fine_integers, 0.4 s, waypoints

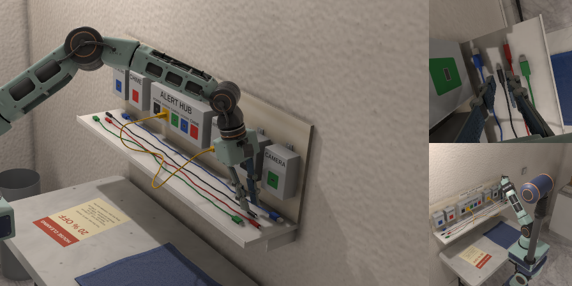R 608 -374 45, 21 -21 -96, -98 1 -21, 22. Base. Camera -378 -1409 835, 58 70 -41, 79 -61 7
60767,-37390,4480,-21584,22300,-4628,2185,0,0,0

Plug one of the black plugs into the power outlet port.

61176,-37878,2582,-21578,22293,-4769,2184,-10,-2,-1
